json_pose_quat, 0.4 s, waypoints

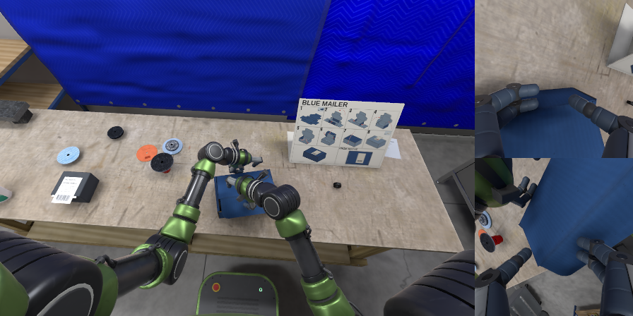R 409 14 1079, 25 26 -93, -54 -76 -36, 69, tips 0 -44 145, 12 43 146, -12 42 146. L 573 -19 983, 23 -30 -92, 13 -93 34, 40, tips 0 29 129, 12 -28 131, -12 -29 131. Base. Head 3 57. Camera 102 3 1792, 54 3 -84, 5 -100 0
{"right": {"position": [0.409, 0.014, 1.079], "rotation": [0.164, -0.935, 0.303, -0.082], "gripper": 0.069, "thumb": [0.000, -0.044, 0.145], "index": [0.012, 0.043, 0.146], "middle": [-0.012, 0.042, 0.146]}, "left": {"position": [0.573, -0.019, 0.983], "rotation": [0.164, 0.977, 0.084, 0.104], "gripper": 0.040, "thumb": [0.000, 0.029, 0.129], "index": [0.012, -0.028, 0.131], "middle": [-0.012, -0.029, 0.131]}, "base": [0.000, 0.000, 0.000], "head": [0.050, 1.000]}

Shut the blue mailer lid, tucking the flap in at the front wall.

{"right": {"position": [0.421, 0.016, 1.049], "rotation": [0.138, -0.940, 0.310, -0.039], "index": [0.012, 0.043, 0.147], "middle": [-0.012, 0.043, 0.146]}, "left": {"rotation": [0.164, 0.977, 0.084, 0.103], "middle": [-0.012, -0.028, 0.130]}}
